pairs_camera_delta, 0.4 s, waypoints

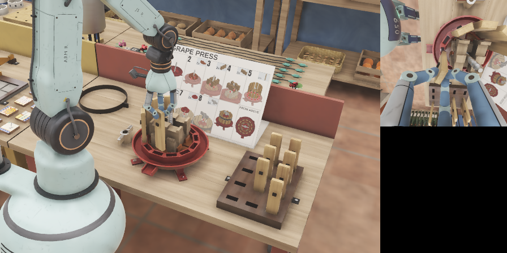R -87 -42 1299, -3 83 56, 78 -34 53, 7, tips 0 -19 146, 7 5 143, -3 5 145. Base. Camera 946, 2 -82 -58

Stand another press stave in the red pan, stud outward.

position x=-44 y=-12 z=+27 rotation rx=+0.0 ry=+3.1 rz=+2.6 grip=+2 thumb thumb_x=+0 thumb_y=+21 thumb_z=-11 index index_x=-20 index_y=-12 index_z=-15 middle middle_x=+21 middle_y=-17 middle_z=-19 | base forward=+0 left=+0 turn_left=+0.0
